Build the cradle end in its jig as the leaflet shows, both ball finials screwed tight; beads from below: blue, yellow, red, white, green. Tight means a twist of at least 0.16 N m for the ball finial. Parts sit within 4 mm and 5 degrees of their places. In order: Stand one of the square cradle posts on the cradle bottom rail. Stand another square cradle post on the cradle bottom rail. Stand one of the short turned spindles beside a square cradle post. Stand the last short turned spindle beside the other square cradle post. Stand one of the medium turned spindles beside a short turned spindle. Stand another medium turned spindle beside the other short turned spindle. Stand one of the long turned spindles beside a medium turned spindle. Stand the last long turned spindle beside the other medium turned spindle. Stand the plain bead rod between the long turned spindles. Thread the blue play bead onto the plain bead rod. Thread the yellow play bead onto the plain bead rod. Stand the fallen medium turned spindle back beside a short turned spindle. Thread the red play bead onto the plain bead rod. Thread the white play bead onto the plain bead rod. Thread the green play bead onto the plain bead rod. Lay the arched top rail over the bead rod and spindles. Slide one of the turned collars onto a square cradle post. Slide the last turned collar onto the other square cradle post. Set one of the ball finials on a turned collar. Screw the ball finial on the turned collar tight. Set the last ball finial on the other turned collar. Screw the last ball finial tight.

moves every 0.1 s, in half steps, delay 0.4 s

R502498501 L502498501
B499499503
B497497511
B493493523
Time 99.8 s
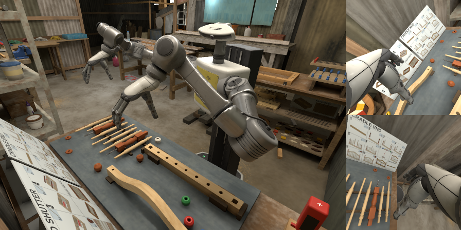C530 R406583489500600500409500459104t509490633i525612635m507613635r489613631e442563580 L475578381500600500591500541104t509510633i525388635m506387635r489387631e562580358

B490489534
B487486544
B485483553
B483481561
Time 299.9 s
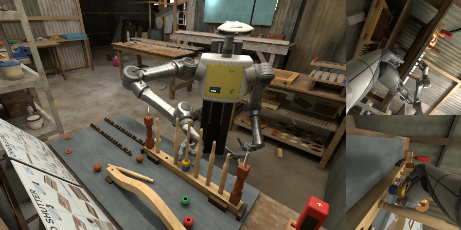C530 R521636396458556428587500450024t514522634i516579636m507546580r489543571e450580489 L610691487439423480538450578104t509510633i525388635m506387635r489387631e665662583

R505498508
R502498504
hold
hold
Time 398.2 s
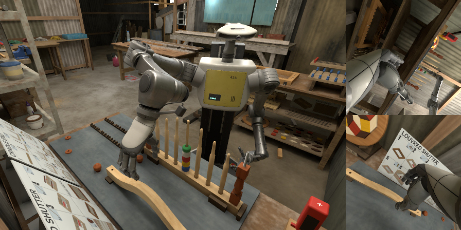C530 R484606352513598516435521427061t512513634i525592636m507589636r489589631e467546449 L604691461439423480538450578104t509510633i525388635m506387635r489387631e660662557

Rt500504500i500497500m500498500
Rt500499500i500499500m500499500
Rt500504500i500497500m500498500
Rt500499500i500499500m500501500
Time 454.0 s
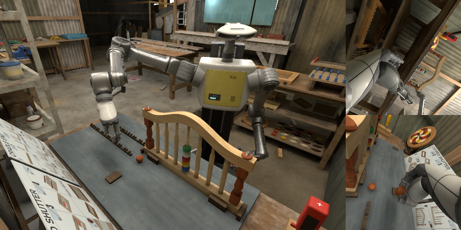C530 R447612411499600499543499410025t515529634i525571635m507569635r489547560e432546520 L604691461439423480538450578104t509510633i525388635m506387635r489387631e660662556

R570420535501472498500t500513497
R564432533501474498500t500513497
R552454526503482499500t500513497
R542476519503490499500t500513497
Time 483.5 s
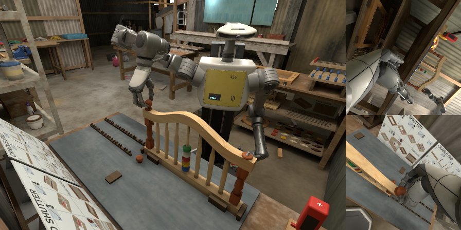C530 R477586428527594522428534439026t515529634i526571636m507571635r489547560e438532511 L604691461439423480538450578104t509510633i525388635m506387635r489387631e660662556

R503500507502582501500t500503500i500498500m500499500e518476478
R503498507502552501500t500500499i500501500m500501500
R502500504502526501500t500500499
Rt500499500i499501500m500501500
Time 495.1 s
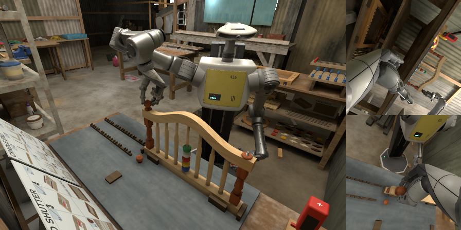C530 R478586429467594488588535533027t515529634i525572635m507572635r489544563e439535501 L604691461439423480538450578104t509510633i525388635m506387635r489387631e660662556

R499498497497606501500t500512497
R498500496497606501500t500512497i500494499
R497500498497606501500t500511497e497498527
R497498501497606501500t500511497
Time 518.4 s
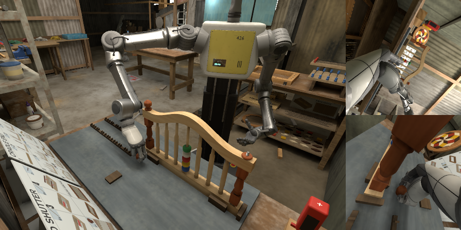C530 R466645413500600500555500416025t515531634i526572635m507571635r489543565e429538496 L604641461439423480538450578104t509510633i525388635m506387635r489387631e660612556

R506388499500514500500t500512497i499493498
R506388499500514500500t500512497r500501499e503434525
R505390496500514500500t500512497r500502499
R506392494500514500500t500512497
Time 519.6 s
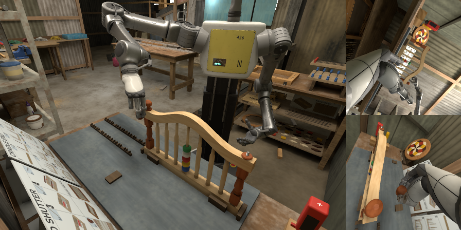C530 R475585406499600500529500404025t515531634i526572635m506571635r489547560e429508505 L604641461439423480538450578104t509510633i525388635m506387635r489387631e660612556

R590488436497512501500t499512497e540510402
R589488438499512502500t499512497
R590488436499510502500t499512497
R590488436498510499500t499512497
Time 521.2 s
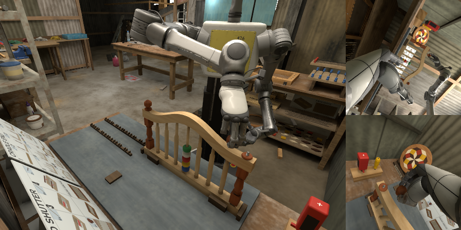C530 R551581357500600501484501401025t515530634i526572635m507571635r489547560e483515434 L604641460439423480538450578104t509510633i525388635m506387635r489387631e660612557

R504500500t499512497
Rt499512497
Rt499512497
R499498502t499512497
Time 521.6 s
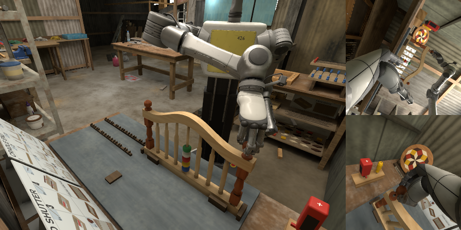C530 R558583353499600500480500402025t515530634i526572635m507571635r489547560e491517430 L604641460439423480538450578104t509510633i525388635m506387635r489387631e660612557

Rt499512497
Rt499512497
Rt499512497
Rt499512497
Rt499512497
Rt498512497
R498498503t498512497
R495498504t498512497
Rt498512497
Rt498512497m499495498
Rt498512497
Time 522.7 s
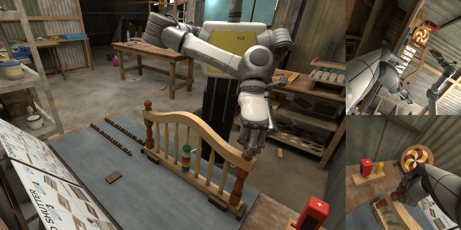C530 R558583353499600500480500402025t515530634i526572635m507571635r489547560e491517430 L604641460439423480538450578104t509510633i525388635m506387635r489387631e660612557

Rt498512497
R500498504t498512497
R503498507t498512497
R504498509t498512497
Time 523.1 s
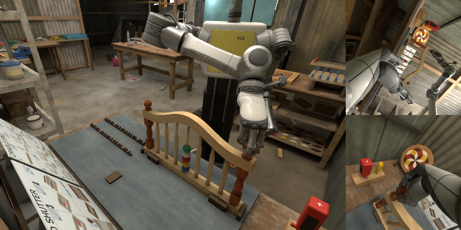C530 R558583353499600500480500402025t515530634i526572635m507571635r489547560e491517430 L604641461439423480538450578104t509510633i525388635m506387635r489387631e660612557

R505498510t498512497
R505498510501500503500t498512497
R505500510t498512497
R504502509t498512497
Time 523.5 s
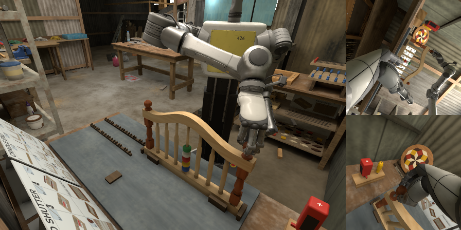C530 R558583354499600500480500402025t515530634i526572635m506571635r489547560e491517430 L604641460439423480538450578104t509510633i525388635m506387635r489387631e660612557

R501504506t498512497
R498506503t498512497
R498508503t498512497
R499508502t498512497
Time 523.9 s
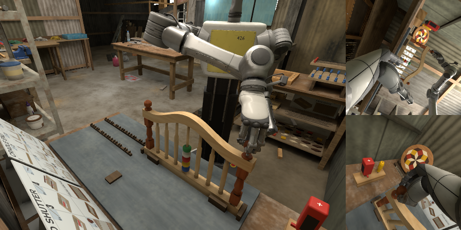C530 R560583356498600500480500402025t515530634i526572635m506571635r489547560e491517430 L604641461439423480538450578104t509510633i525388635m506387635r489387631e660612557

R499508502t498512497
R501504503t498512497
Rt498512497i499494499
Rt498512497
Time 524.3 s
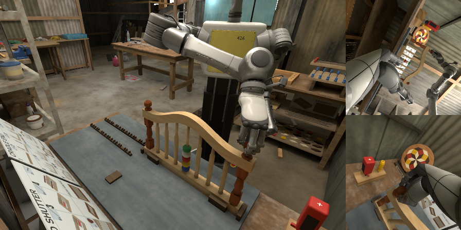C530 R560585356498600500480500402025t515530634i526572635m506571635r489547560e491518430 L604641460439423480538450578104t509510633i525388635m506387635r489387631e660612557

Rt498512497
Rt497512497m501495498
R498502503500504500500t497512497
R498502503500512500500t497512497
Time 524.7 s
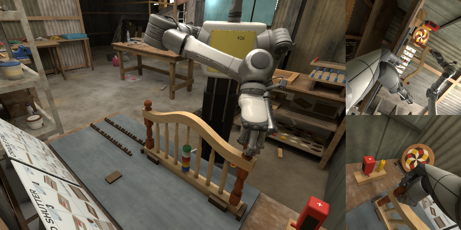C530 R560586356498600500480500402025t515530634i526571635m506571635r489547560e492518430 L604641461439423480538450578104t509510633i525388635m506387635r489387631e660612556

R501502503500528500500t497512497
R501502503500548500500t497512497e546500486
R501502503502560501500t497512497
R501502503502564501500t497512497
R501502503501566503500t497512497
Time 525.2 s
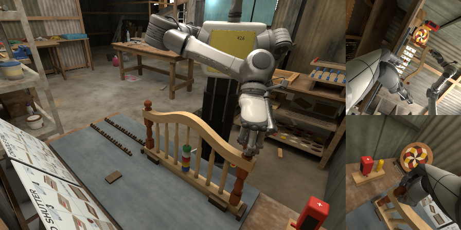C530 R560586356498600500470500405025t515530634i526571635m508571635r489547560e494519429 L604641461439423480538450578104t509510633i525388635m506387635r489387631e660612556

R501502503501566503500t497512497e577512487
R501502503500566500500t497512497
R501502503500566500500t497512497
R499502502502566501500t497512497e585502496
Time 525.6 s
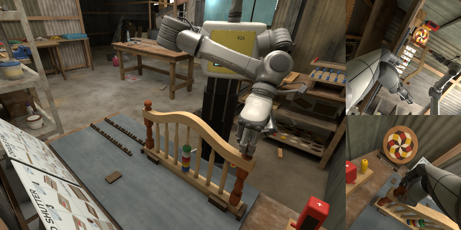C530 R560586356499600501430500429025t515530634i526571635m508571635r489547560e507520426 L604641461439423480538450578104t509510633i525388635m506387635r489387631e660612556

R499502502501566503500t497512497e589490504
R501502503499556502500t498507498i499497499m500497499e579496505
R501502503500540500500t500501500i500499500m500499500
R499502502500524500500t500499500i500501500m500501500
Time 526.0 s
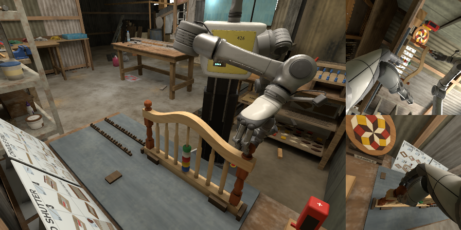C530 R560586356500600503404500471025t515530634i526571635m508571634r489547560e522521425 L604641461439423480538450578104t509510633i525388635m506387635r489387631e660612557

hold
Rt500499500i500501500m500501500
Ri500501500m500501500
Rt499496500i500505500m500505500
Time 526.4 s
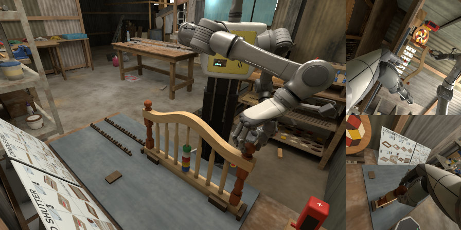C530 R560586356500600502400500502027t515529634i526572635m508572635r489547560e534522425 L604641460439423480538450578104t509510633i525388635m506387635r489387631e660612557

Rt499495500i500505500m500506500r500498505
Rm499504500r500497507
Rr500497507
R498496503499496497500r500499506
R498496503500486496500
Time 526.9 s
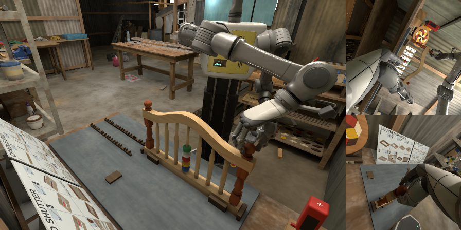C530 R560586356500600502400500503034t515526634i526576635m508576635r489547560e535522425 L604641461439423480538450578104t509510633i525388635m506387635r489387631e660612557

R495496504501470491500m500500501
R493496503501452484500r500500501e420470500
R492494502504434474500
R493492500509418470500
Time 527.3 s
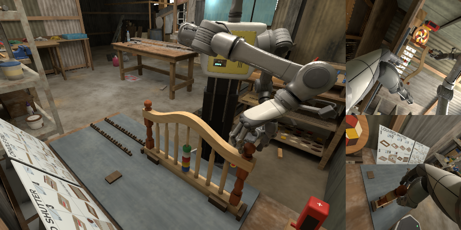C530 R560586356501600502400501500039t514523634i526578636m507578635r489544569e532521425 L605641460439423480538450578104t509510633i525388635m506387635r489387631e660612557

R495494497514410471500
R496496495520404472500e428510509
R499496494517404480500
R502496497508404491500
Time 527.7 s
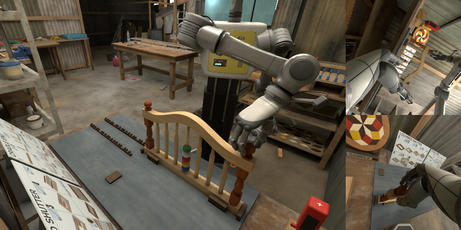C530 R560586356512599508410515460039t514523634i526578636m507578636r489544571e512516426 L604641461439423480538450578104t509510633i525388635m506387635r489387631e660612556

R504496500502404497500e479512503
R505498503501402498500
R503498502498404499500
R502500504499404497500
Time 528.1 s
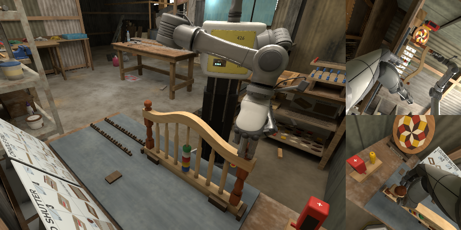C530 R560585355514594531461534414039t514523634i526578636m507578636r489544571e500518427 L604641460439423480538450578104t509510633i525388635m506387635r489387631e660612556

R501500506499404497500e505514496
R503498507498404499500
R503496507498404499500
R503498507500402500500
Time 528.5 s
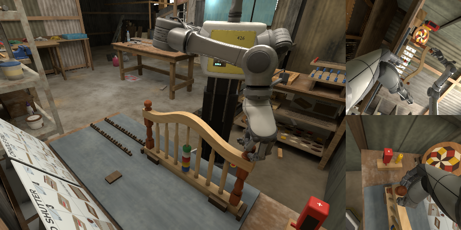C530 R560585355489594533529535411039t514523634i526578636m507578636r489544571e498522428 L604641461439423480538450578104t509510633i525388635m506387635r489387631e660612557

R500500507500404500500
R499498509500404500500
R497498508500402500500e548506495
R497498508499402502500e554500493 Le501500498
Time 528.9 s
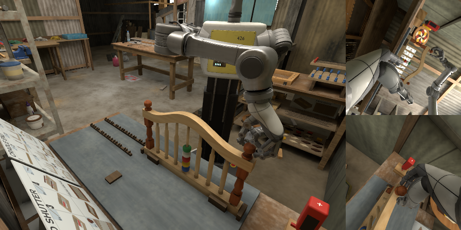C530 R560585356471594517582534453039t514523634i526578636m507578636r489544571e502525427 L604641461439423480538450578104t509510633i525388635m506387635r489387631e660612557

R496498510499404502500e555502492
R496498510500404500500e553504495
R496496507499402502500e552498497
R491498506499404502500e548500495
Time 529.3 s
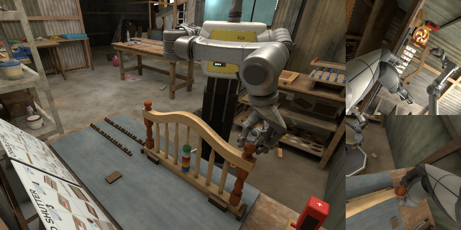C530 R560585356468594493592533521039t514523634i526578636m507578636r489544571e510527425 L604641460439423480538450578104t509510633i525388635m506387635r489387631e660612556

R491498506501404503500e543500499
R492498505499402502500e528498501
R492496502499404502500t501503500i500496500m500496500
R492498502499404502500t501505500i500494500m500494500
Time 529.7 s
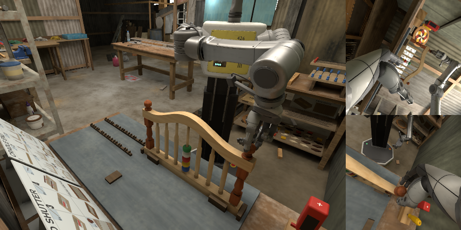C530 R560585356482594472554534577039t514523634i526578636m507578636r489544571e519527424 L604641461439423480538450578104t509510633i525388635m506387635r489387631e661612557

R493500503499418502500m500494500e499486502
R494498501499444502500t501504500i500494500m500494500
R494496501499470502500t500499500i500499500m500499500
R498498503499488502500t500504499i499497499m500498499
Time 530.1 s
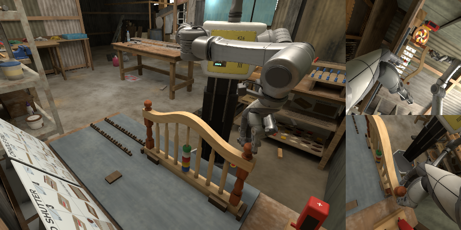C530 R560585356506594467489534593036t514525634i526576636m507576636r489544571e522527424 L604641461439423480538450578104t509510633i525388635m506387635r489387631e660612556

Rt501509498i499496498m500497498r500500497
Rt501511498i499494499m500495498
Rt501510498i499495499r500500497
R498498503500510500500t501511498i499493499r500500497
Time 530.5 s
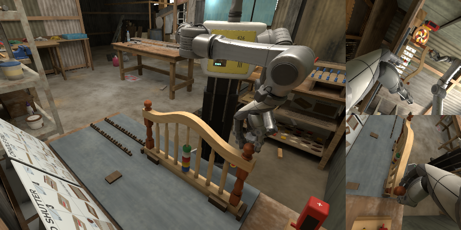C530 R560585356517594470455534583029t515527634i526573636m507571636r489544571e521525424 L604641461439423480538450578104t509510633i525388635m506387635r489387631e660612556

R498498503500524500500t501511497m500495498r500500497
R501498503500550500500t500511497r500500497e515498502
R504498505500582500500t500511497r500501497
R505498503500604500500t500511498r500501497
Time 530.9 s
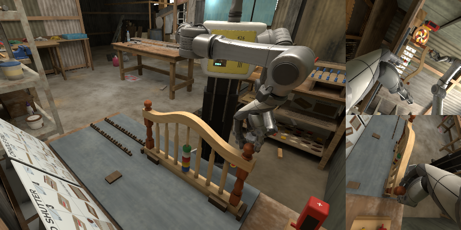C530 R560585356516594470456534583026t515529634i526572636m507570635r489544568e521525424 L604641460439423480538450578104t509510633i525388635m506387635r489387631e660612556

R505498503500610500500t500511498i499493498r500501497e493500503
R503498502498612499500t500511498m500495499
R502498501499610497500t500511497r500501498e462496500
R501498498499610497500t500511497m500496499r499502499
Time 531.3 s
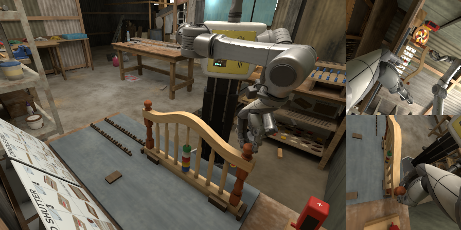C530 R560585356500594466499534594026t515529634i526572636m507570635r489544563e524525424 L605641461439423480538450578104t509510633i525388635m506387635r489387631e660612557

R501498498500610500500t500512497
R498498499500610500500t500511498e449486506
R497500498498612499500t500511498
R495500497498612499500t500511497
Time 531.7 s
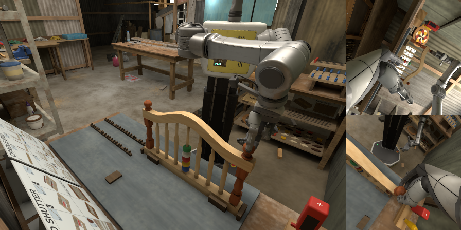C530 R560585356474594477569534563026t515528634i526571635m507569635r489546560e516524425 L604641460439423480538450578104t509510633i525388635m506387635r489387631e660612557

R494498499498610499500t500511497e458470511
R492500497498610499500t500510497
R491500499498610499500t500510497
R492500502498610499500t500510497e486464508
